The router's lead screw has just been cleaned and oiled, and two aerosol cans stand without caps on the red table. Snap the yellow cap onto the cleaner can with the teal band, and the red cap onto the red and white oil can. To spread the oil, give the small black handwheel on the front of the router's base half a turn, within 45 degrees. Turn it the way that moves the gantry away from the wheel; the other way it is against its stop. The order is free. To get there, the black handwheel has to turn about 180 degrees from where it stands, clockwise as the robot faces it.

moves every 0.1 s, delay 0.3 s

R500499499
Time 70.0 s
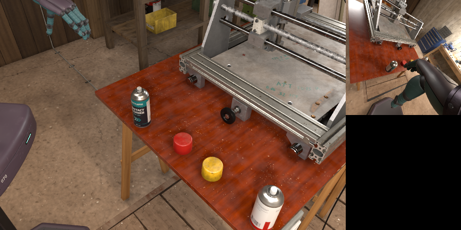C542 R421609463500600500600500492096t515488623i521606624m504606625r487607622l472604602e410519384

hold
Ri501500500r500489501l500498501
Ri502500500m501500500r500458494l502476507
Ri502500500m502500500r502437467l506446496
Rm502500500r503451448l507440468
Rl505463455
Rl501490465
Rl500500486
Rr500500495l500501494
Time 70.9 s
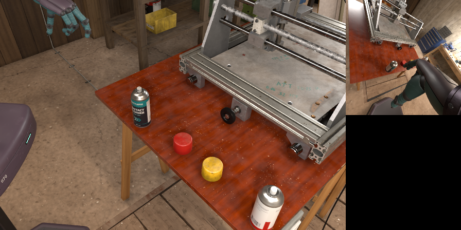C542 R422609463500600500600500492096t515488623i523605624m506606625r490540580l478541586e410519384

R504503498500499500500
R513507498500497500500
R527514497500494499500
R542521497501491499500
R556528496501488498500
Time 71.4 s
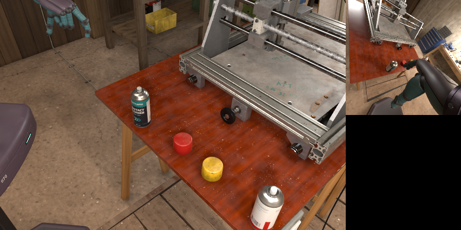C542 R422609463500600500600500493096t515488623i523606624m506606625r490540567l479539560e411519383

R566533495501486498500
R572536495501484498500
R575538495501484498500
R576539494501483498500
R576539494501483497500
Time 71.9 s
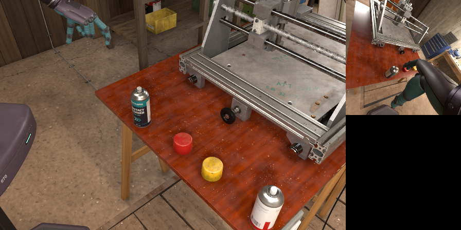C542 R441619462502600500600498506096t515488623i523606624m506606625r490540566l479539560e417521382

R576539494501483497500
R576539494502483497500
R576539495502483497500
R576539494502483498500
R576539495501484497500
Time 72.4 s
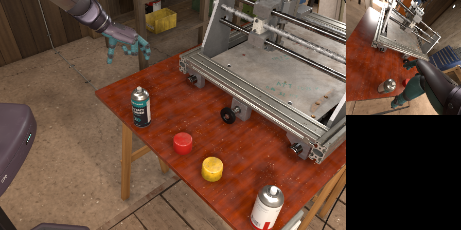C542 R470634461504600502596496528096t515488623i523606624m506606625r490540566l479539560e432528381

R577538494501484497500
R577538495501484497500
R577538495501483497500
R573539495502484497500
R567539495502486497500
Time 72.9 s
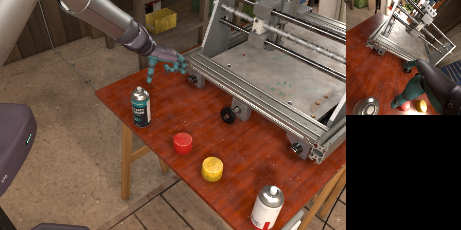C542 R499649460506600504587493548096t515488623i523606624m506606625r490540566l479539560e449543380

R552536496502489498500
R536531497501493498500
R520522498
R509513499
hold
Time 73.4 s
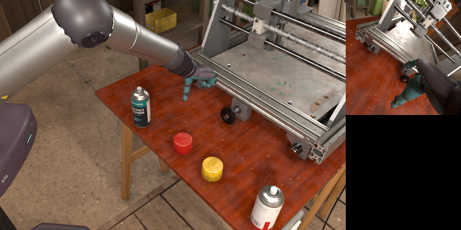C542 R525664459507600506576491564096t515488623i523606624m506606625r490540566l479539560e464563375

hold
hold
hold
hold
hold
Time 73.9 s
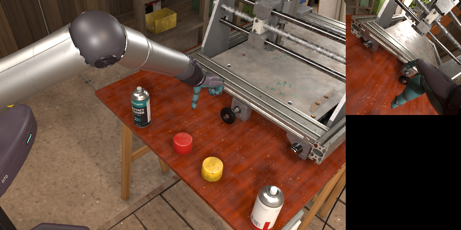C542 R529669459508599507575490565096t515488623i523606624m506606625r490540566l479539560e466567376

R498498499
R498497499
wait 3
R498501498
R498509498500499500500
R498520499
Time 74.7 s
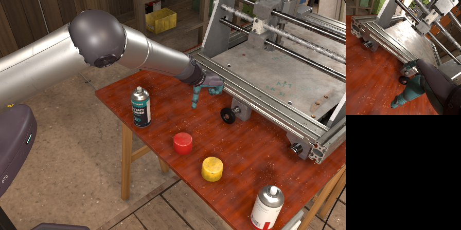C542 R529668459508599507575490565096t515488623i523606624m506606625r490540566l479539560e466567376

R499535499
R499545498e503523521
R500545497e504526519
R501537495e505525513
R505525492e505520504
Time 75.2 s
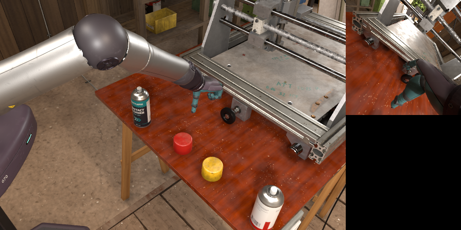C542 R529677458508599507574490566096t515488623i523606624m506606625r490540566l479539560e467571379

R508515488e504513500
R508503488
R507494490
R506489490e501496492
R508488488e502497487
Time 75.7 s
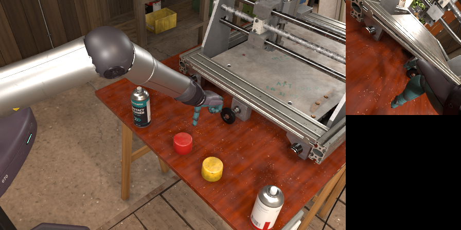C542 R531687456507599507574490566096t515488623i523606624m507606625r490540566l479539560e468578381

R510490485e505502481
R513492483m496500500
R516496480
R518499477
R520503474m492500501
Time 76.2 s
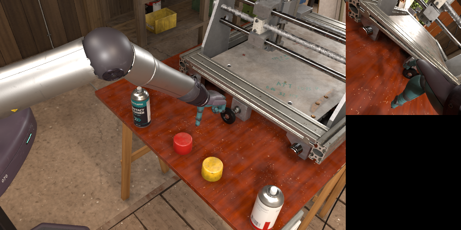C542 R533684453508599508573489567096t515488623i524606624m512606625r490540566l479539560e469577377

R521507472m490500501
R519513473i499500500m489499502
R512517480m490496502
R508518485m497497501
R505520490i500496501m503500500
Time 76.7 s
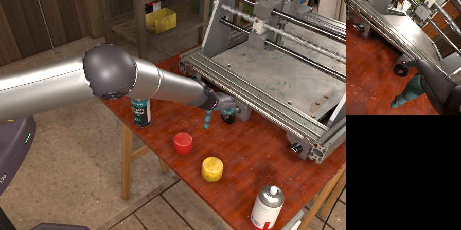C542 R541682445510599509573486567096t515488623i524608623m505608625r490540566l479539560e472581366

R501518495i502494502m505500500
R499514497498500502500
R500505495i503493503
R502497491
R503494490i504493503
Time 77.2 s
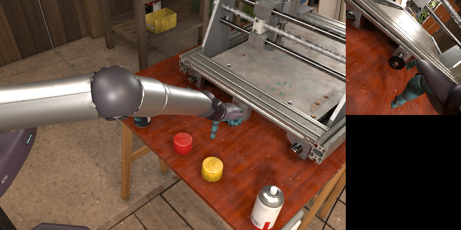C542 R545687440509599508575488565096t515488623i520609623m506606625r490540566l479539560e473588362

R502494492i505495502
R501496495i503499500
Ri500503499
Ri499504499
Ri499505498
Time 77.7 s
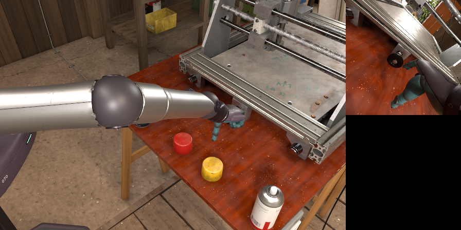C542 R546687438508599507575490566096t515488623i525601626m506606625r490540566l479539560e474590359

hold
hold
R499491499t500511501i500492501m500489500
R497481499i500491501
R492467497t500507501i500492501m500496500
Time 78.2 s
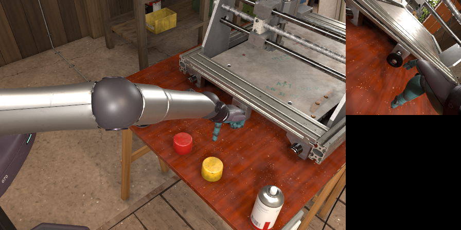C542 R546687438508599507575490566096t515488623i524605624m506606625r490540566l479539560e474590358

R482459495499501501500t500503501m500499500e491455496
R464464491498503502500t500501500m500499500e485437508
R447475487497505503500
R438486484497505504500t500499500e473429527
R438491482497506505500t500499500e477447511
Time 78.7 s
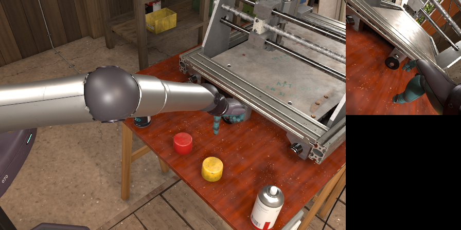C542 R542676437507600506575490565082t515499625i524595626m506597625r490540566l479539560e471578357

R439494481498506505500e484467491
R440499482498506505500
R443503484498505504500
R454508488
R469512492499502502500
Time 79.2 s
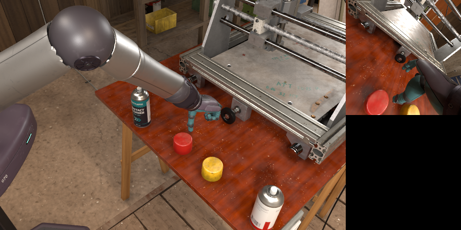C542 R519672430502600502580497560082t515498625i524595626m506596625r490540566l479539560e463557360

R483511496499501501500
hold
hold
R498500499
hold
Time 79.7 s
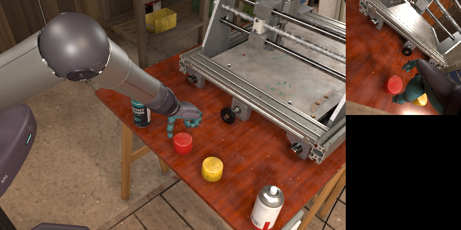C542 R507676427500600500582500557082t515498625i524595626m506596625r490540566l479539560e464558354

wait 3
R499507499
R500516498
R500529498
R501536498e516539491
R500536499
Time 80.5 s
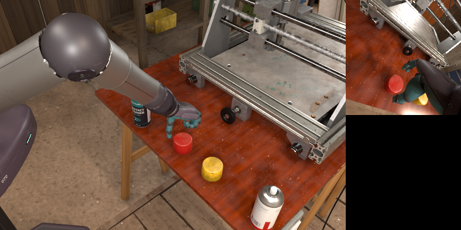C542 R507677427500600500582500557082t515498625i524595626m506596625r490540566l479539560e464560354

R500529499
R499518500
R499509499
hold
hold
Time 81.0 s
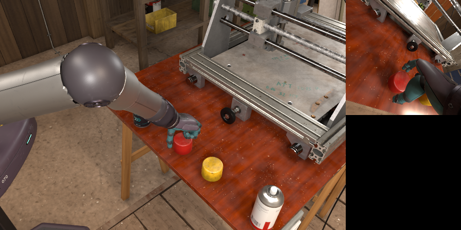C542 R508689427499600500582501557082t515498625i524595626m506596625r490540566l479539560e469572352

hold
Rt500504500i500496500m500495500
hold
Rt500504500i500496500m500495500
Rt500503500i500496500m500495500
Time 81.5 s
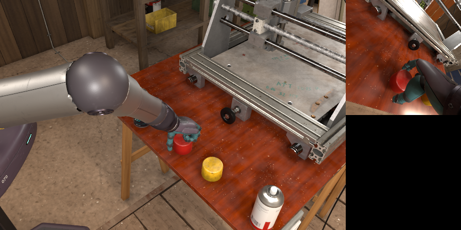C542 R508691427500600500582500557080t515499625i524594626m506595625r490540566l479539560e470574351

Rt500503500i500496500m500495500
Rt500503500i500496500m500495500
Rt500503500i500496500m500495500
Rt500503500i500496500m500495500
Rt500503500i500496500m500495500
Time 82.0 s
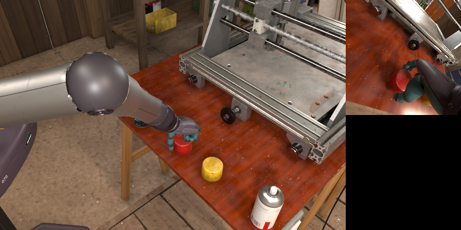C542 R507691427500600500582500557067t515505625i524587626m506586625r490540566l479539560e470574351

Rt500499500i500495500m501500500
Ri500495500
Ri500501500m500499500
Rt501519499i499494499m500491498r500500498l500500499
Rt502537495i499485498m499482496r500500497l501500497
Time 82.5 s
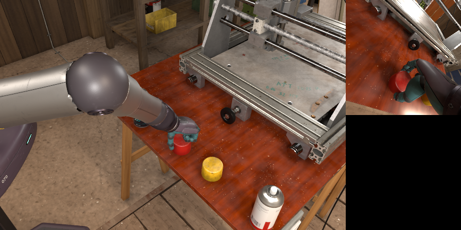C542 R507691427500600500582500557063t515505625i524581626m507583626r490540566l479539560e470574351

R499498500t503547488i498478496m499477493r500500497
R499490500i498478496r500500497l501501497
R500480498500501500500t503546487i498476495m500475492r500500497
R506467490500503500500r500500497l500500498
R514457480500506500500r500500497l500500498e482458498
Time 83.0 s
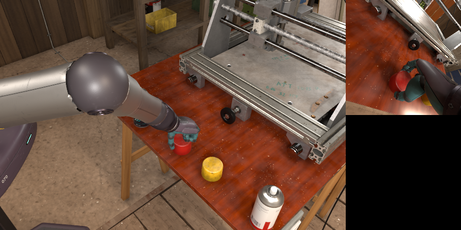C542 R507691427500600500582500557057t516509625i524581625m506582625r490540563l479539557e470573352

R525451466500510500500
R533449456500514500500r500501497l500501498
R539449449500516500500
R542449446500517500500e473458500
R543449445500517499500t504546487r499501499l500501498
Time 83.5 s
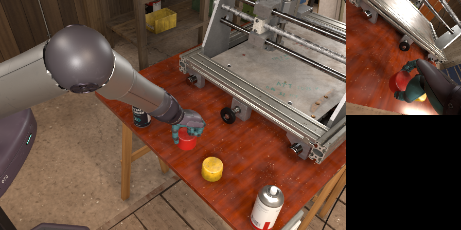C542 R514676419500600500587501550057t515509625i524581625m507582625r490540559l479540553e463558351

R543450444500518499500
R543454443500517500500
R543458442500516500500m499475493r500502499
R544465441501514500500
R544472440501512500500
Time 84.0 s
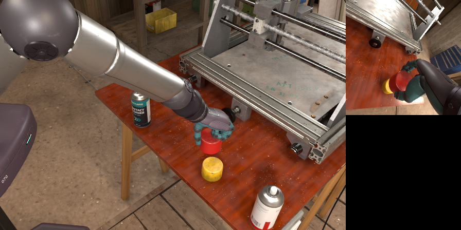C542 R531657398500600500596500528057t515509625i524581625m507582625r490541557l478542551e454545347

R544480441500510500500
R543488442500507500500
R541495444500505500500
R538501448500504500500
R531503457
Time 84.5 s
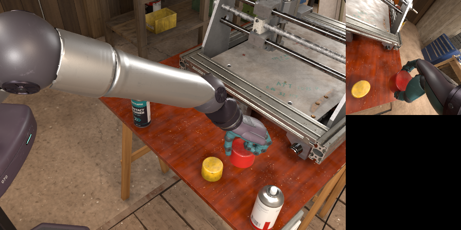C542 R549646376500600500599500513057t515509625i524581625m507582625r490543556l478542551e454551332

R523504468
R514503481
hold
hold
hold
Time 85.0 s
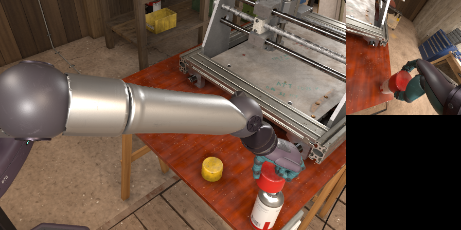C542 R561647361499600500600501510057t515509625i524581625m507582625r490543556l478542551e457562324

R499499499
hold
R499500499
R500504500
R502510500
R502516500
R501521500e507510504
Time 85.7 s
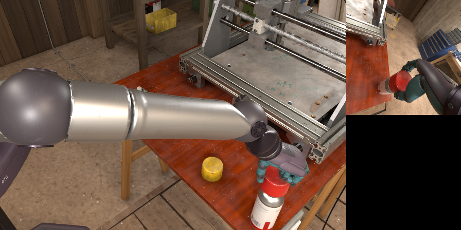C542 R562648360500600500600500509057t515509625i524581625m507582625r490543556l478542551e458563324

R499521500e506509504
R499519500e506508504
R499518500
R499517500
R499518500
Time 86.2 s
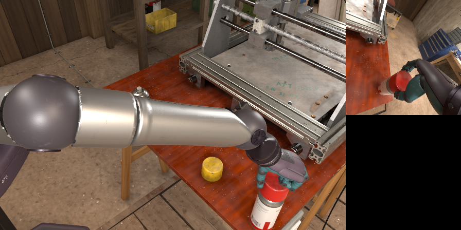C542 R562655360500600500600500509057t515509625i524581625m507582625r490543556l478542551e460566325

R499516500
R498516500
R498514500
R497507500
R497500500
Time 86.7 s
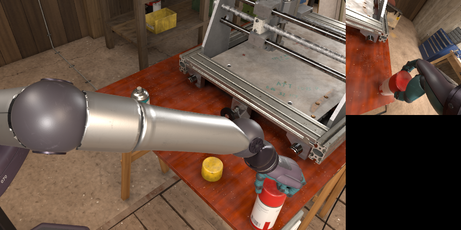C542 R563659360501600500600499509057t515508624i524580625m506581625r490543556l478542551e461568326

R497494500
R497489500
R497489500
R498489500
hold
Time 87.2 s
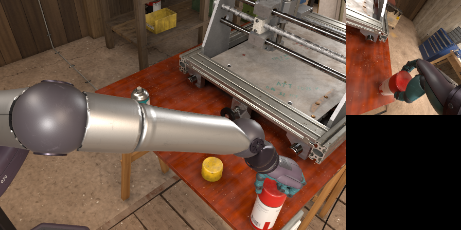C542 R563659360499600500600501509057t515508624i524580625m506581625r490543556l478542551e461568325

hold
hold
hold
R499502499
R499505499
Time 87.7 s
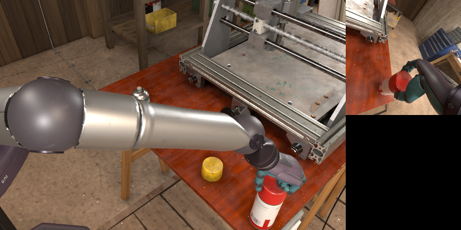C542 R562656360500600500600500509057t515508624i524580625m506581625r490543556l478542551e460566325

R499506499
R499503500
hold
hold
Rt502536493i498483497m499482495
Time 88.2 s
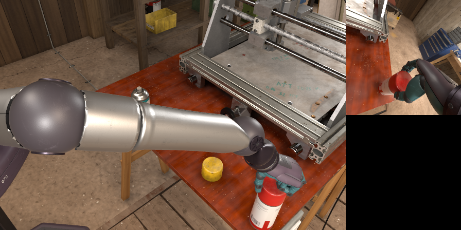C542 R562658360500600500600500509057t515508624i524580625m506581625r490543556l478542551e461567325

Rt501513500i499494500m500494499
Rt500499500i500501500m500501500
Rt500497500i500503500m500503500
Rt500496499i500505500m500505500
Rt500487499i500516500m500516500r500498503l500499504
Rt500490499i500512500m500512500r500498506l500499503
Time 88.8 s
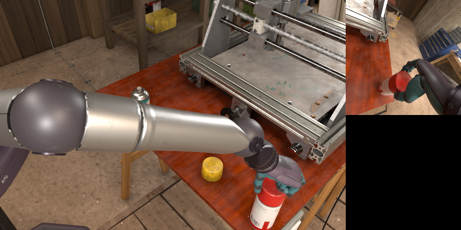C542 R562658360500600500600500509061t515506624i524581625m506582625r490543556l478542551e461567325

Rt500496500m500507500r500498506l501498506
R499498500t500502501r500500502l500500503
R499490500m500499500r500500502l500500503
R498481501t500502500r500500502l500500502
R492474509500499500500
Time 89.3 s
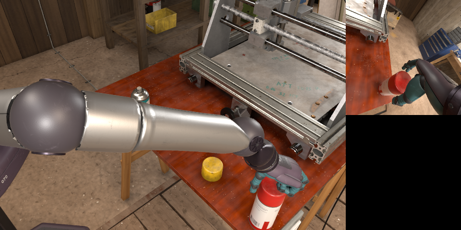C542 R562658360500600500600500509085t515496624i524595625m506596626r490541562l479540556e461567325

R483474520500498500500r500500502e490475507
R472490535500497500500r500500502l501500501e492472517
R462510547500497500500
R455527556500496500500
R453535559500496500500l500499501
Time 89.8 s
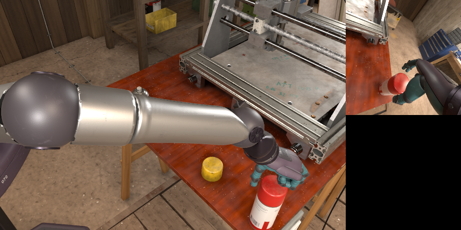C542 R560651363500600500599500510082t515498624i524595625m506595626r490541565l478540558e458560327

R451538560500496500500
R452539560501496500500
R454539555501496500500
R460539548501496500500
R470535535
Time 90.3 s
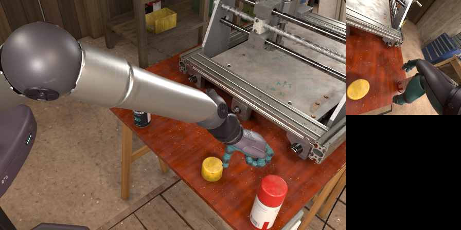C542 R543661384500600499599500516082t515498624i524595625m506595626r490541566l479539560e458552345

R481529521
R490519511
hold
hold
hold
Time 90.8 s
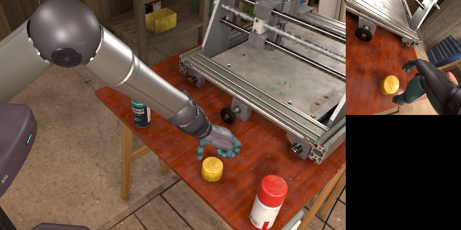C542 R531675400500600500598500520082t515498624i524595625m506595626r490541566l479539560e462555356

hold
hold
R499506498
R499515498
R499527499
R499534499
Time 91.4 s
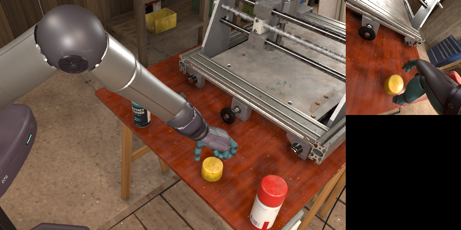C542 R530677401500600500598500520082t515498624i524595625m506595626r490541566l479539560e462556356

R499533500500500500500
R499527499
R498517499
R499509499
R499503499
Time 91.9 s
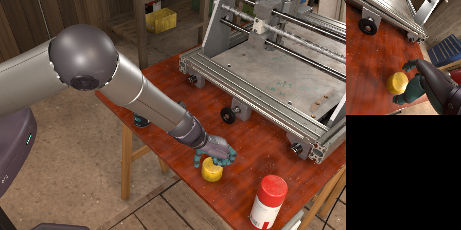C542 R530687401500600500598500520082t515498624i524595625m506595626r490541566l479539560e467566354

hold
hold
Rt500507500i500494500m500495500
hold
Rt500506500i500494500m500495500
Rt500506500i500494500m500495500
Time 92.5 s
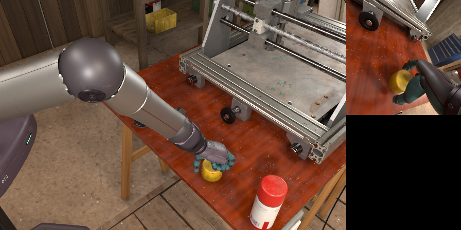C542 R530691401500600500598500519082t515498624i524595625m506595626r490541566l479539560e468568353

Rt500506500i500494500m500495500
Rt500506500i500494500m500495500
Rt500505500i500494500m500495500
Rt500501500i499499500m500500499
Rt501519499i499492500m500493499r500500499l500501498
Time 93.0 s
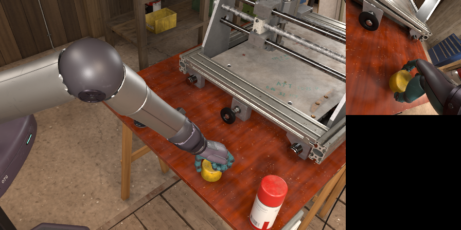C542 R530691401500600500598500520062t515509624i524584625m506586626r490541566l479539560e468568353

Rt502536493i498484498m500485496r500500497l501500497
R499498499t504547486i498476496m500478494l501500497
R499490499t504545487m499477494r500500497l501501497e498494500
R498481501500499500500t504545486i498474495m499476494r500500497l501500497e494484502
R491467507500497500500l500500498e488472505
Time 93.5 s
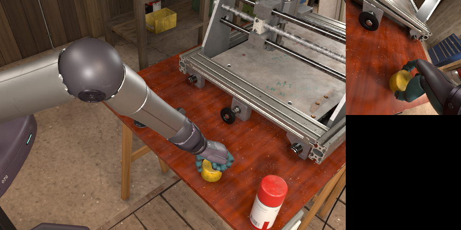C542 R530691401500600500598500520057t515512624i524583625m506585625r490540563l479539557e468568353

R482457516500493500500r500500497l500500498
R470451528500488500500
R461449537500484500500r500501497l500501498
R454450543500481500500
R451450546500480500500e466454522
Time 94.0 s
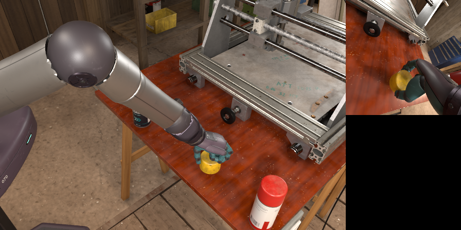C542 R526679404500600500597500525057t515512625i524583625m506585625r490540559l479540554e463557355

R450451547500479501500m500476494r499501499l500501499e462454526
R449451547500479501500e457455532
R449454548500480501500e454459535
R448458549501482500500r500501499l500501499e459466527
R447465550501484500500e468476518
